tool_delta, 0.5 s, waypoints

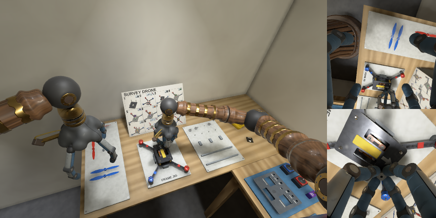R 53 767 547, 0 100 -1, -19 1 98, 15, tips 0 -17 178, 17 0 178, 0 17 178, -17 0 178. L -241 532 317, 0 100 0, -97 0 23, 150, tips 0 85 179, 85 0 179, 0 -85 179, -85 0 179. Base. Camera 852, 4 68 74, 100 -6 0

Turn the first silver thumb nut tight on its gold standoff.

R500500501500501617485t500507496i490502495m499489494r511497495 L500500500500500500501t500500500i500500500m500500500r500500500 B500500500
